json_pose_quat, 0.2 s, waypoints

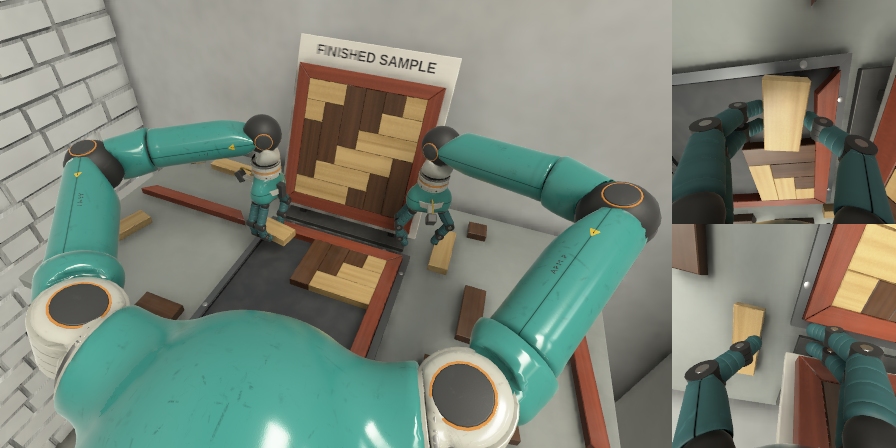R 529 -197 78, 1 0 -100, -12 99 0, 49, tips 0 -34 145, 12 33 147, -12 33 147. L 496 135 70, -1 -1 -100, 94 -33 -1, 39, tips 0 28 145, 12 -28 146, -12 -28 146. Base. Camera -137 -122 680, 74 13 -66, 20 -98 3
{"right": {"position": [0.529, -0.197, 0.078], "rotation": [0.005, -0.059, 0.998, -0.001], "gripper": 0.049, "thumb": [0.000, -0.034, 0.145], "index": [0.012, 0.033, 0.147], "middle": [-0.012, 0.033, 0.147]}, "left": {"position": [0.496, 0.135, 0.070], "rotation": [0.001, 0.816, 0.577, -0.009], "gripper": 0.039, "thumb": [0.000, 0.028, 0.145], "index": [0.012, -0.028, 0.146], "middle": [-0.012, -0.028, 0.146]}, "base": [0.000, 0.000, 0.000]}

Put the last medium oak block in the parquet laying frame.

{"right": {"position": [0.548, -0.259, 0.078], "rotation": [0.002, -0.103, 0.995, -0.004], "thumb": [0.000, -0.033, 0.145], "index": [0.012, 0.032, 0.147], "middle": [-0.012, 0.032, 0.147]}, "left": {"position": [0.493, 0.106, 0.061], "rotation": [0.003, 0.771, 0.636, -0.013], "gripper": 0.024, "thumb": [0.000, 0.014, 0.141], "index": [0.012, -0.017, 0.143], "middle": [-0.012, -0.017, 0.144]}}
